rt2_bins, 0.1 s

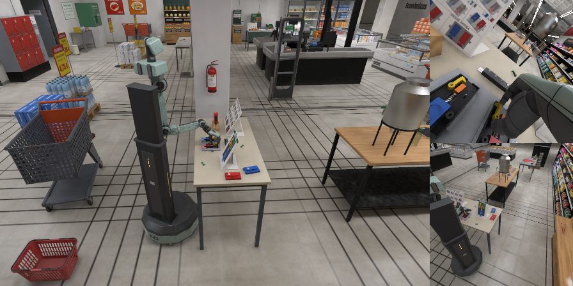R 401 -335 901, 0 0 -100, 50 -87 0, 22, tips 20 28 149, 20 85 150, 9 52 82, -14 50 73. Base. Camera -1421 -1208 2133, 77 37 -52, 43 -90 0

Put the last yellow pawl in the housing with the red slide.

0 128 128 128 128 128 128 239 128 128 128 128 128 128 128 128 128 128 128 128 128 128 128
